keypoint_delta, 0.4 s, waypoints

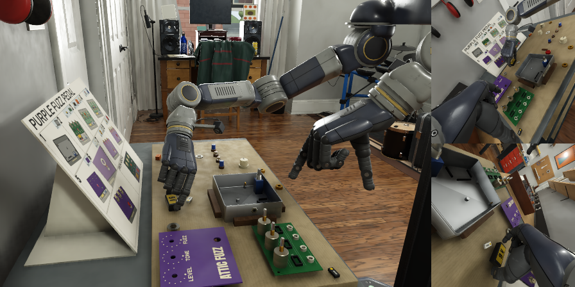R -90 369 662, -32 93 -16, 34 -4 -94, 38, tips 15 10 124, 15 83 125, 6 43 74, -10 40 66, -22 39 60. L 188 235 491, -2 100 1, 97 3 -26, 72, tips 15 12 123, 15 -105 124, 6 -43 75, -10 -40 66, -22 -39 60. Base. Camera 405, 0 34 94, 100 -1 0

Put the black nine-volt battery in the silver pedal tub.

R500500500504499489496500511t500506500i500490500m500500499r500500500l501500500 L499500501496500500504500498t500500500i500500500m500500500r500500500l500500500 B499500500
